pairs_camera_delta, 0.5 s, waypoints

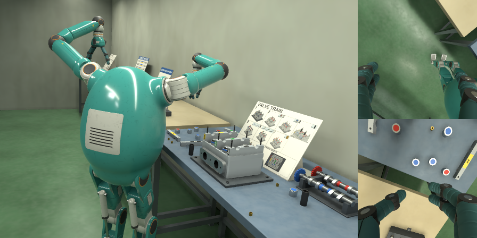R 99 -145 1916, -9 97 22, -64 12 -76, 37, tips 0 -28 145, 12 27 147, -12 27 147. L -505 -362 1893, -7 97 24, 93 15 -34, 126, tips 0 75 145, 12 -74 147, -12 -74 147. Base. Camera 1400, 7 -97 -24

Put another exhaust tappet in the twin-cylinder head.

R: position x=+138 y=+145 z=-12 rotation rx=-0.3 ry=+14.5 rz=+2.7 grip=+1 thumb thumb_x=+0 thumb_y=+1 thumb_z=+0 index index_x=+0 index_y=+0 index_z=+0 middle middle_x=+0 middle_y=+0 middle_z=+0 | L: position x=+1 y=+0 z=+0
